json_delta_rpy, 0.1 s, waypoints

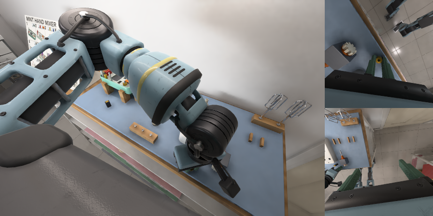R 417 -350 297, -1 0 -100, 0 -100 0, 110. L 333 5 25, 0 0 -100, -61 79 0, 17. Base. Head 25 48. Camera 186 33 427, 61 28 -74, 42 -91 0

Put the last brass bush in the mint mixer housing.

{"right": {"position": {"x": -0.3, "y": -0.1, "z": 0.2}, "rotation": {"roll": -0.2, "pitch": -0.3, "yaw": -0.1}}, "left": {"position": {"x": 0.6, "y": 0.3, "z": 0.8}, "rotation": {"roll": 0.2, "pitch": 0.6, "yaw": 0.0}, "grip": 0.13}, "base": {"forward": 0.1, "left": 0.0, "turn_left": 0.0}, "head": {"pan": -0.1, "tilt": 0.0}}
